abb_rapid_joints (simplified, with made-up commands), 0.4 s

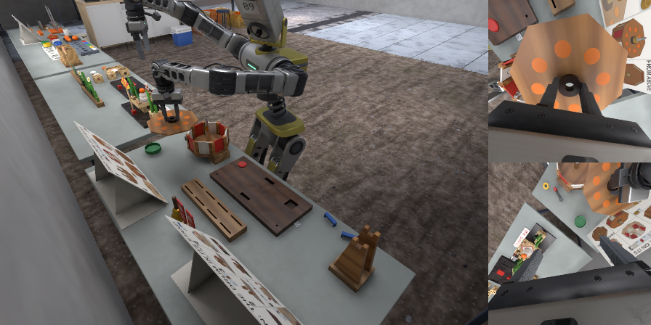R joints 127 26 -105 57 117 -110 52, 510 -210 472, 0 0 -100, 34 94 0, 110. L joints 103 8 -99 74 104 -86 -48, 485 -8 252, 1 0 -100, 93 -38 1, 38. Torso joints 438. Base. Camera 623 1008 800, -33 -70 -63, -90 43 -1
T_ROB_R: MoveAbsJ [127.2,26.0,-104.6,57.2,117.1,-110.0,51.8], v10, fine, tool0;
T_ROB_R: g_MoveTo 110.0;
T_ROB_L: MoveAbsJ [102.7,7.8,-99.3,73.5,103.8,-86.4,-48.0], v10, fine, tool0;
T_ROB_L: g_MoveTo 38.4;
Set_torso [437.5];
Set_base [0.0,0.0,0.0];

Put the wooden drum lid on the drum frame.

T_ROB_R: MoveAbsJ [127.2,25.9,-104.5,57.0,117.1,-110.1,51.7], v10, fine, tool0;
T_ROB_L: MoveAbsJ [107.9,9.7,-94.3,91.6,107.3,-88.4,-48.0], v300, fine, tool0;
T_ROB_L: g_MoveTo 0.3;
